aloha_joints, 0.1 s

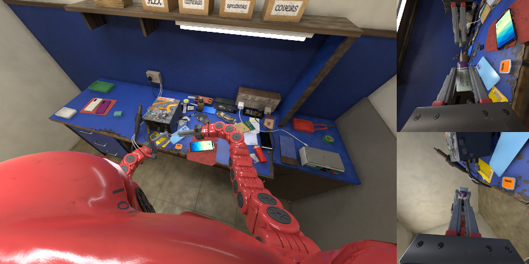R joints -7 15 -5 11 67 -29 -163, 556 247 172, -19 94 -27, -22 -31 -92, 6. L joints 49 0 12 25 102 -23 38, 535 327 149, 91 -38 -15, -29 -34 -90, 32. Torso joints 706. Camera 154 22 804, 57 16 -81, 28 -96 0
[0.858, 0.000, 0.216, 0.437, 1.788, -0.405, 0.664, 0.39, -0.116, 0.268, -0.084, 0.193, 1.176, -0.512, -2.837, 0.08, 0.706]

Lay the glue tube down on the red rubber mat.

[0.816, -0.007, 0.254, 0.453, 1.758, -0.373, 0.822, 0.38, -0.141, 0.239, -0.044, 0.261, 1.113, -0.529, -2.772, 0.00, 0.706]
